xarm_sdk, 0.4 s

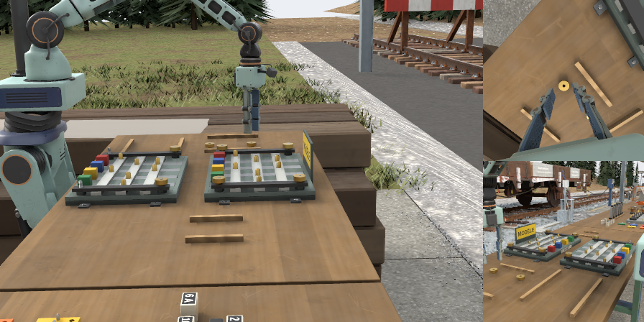R 634 22 69, 0 -2 -100, -44 -90 2, 44. Base. Camera 574 -1971 439, 1 97 -24, 100 -2 -2
arm.set_servo_cartesian([633.9, 22.2, 69.1, 179.0, -0.2, -26.2])
arm.set_gripper_position(273)
base.move(0.0, 0.0, 0.0)

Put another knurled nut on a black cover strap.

arm.set_servo_cartesian([634.0, 22.4, 65.1, 179.3, -0.4, -26.5])
base.move(0.1, 0.0, 0.0)
